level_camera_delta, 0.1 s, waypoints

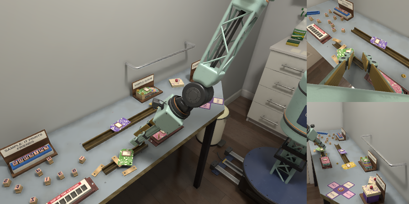R -60 644 621, -63 76 14, 26 4 97, 37. Camera 726, 1 59 81, 100 -1 0

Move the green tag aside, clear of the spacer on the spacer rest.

R463508471499477497500
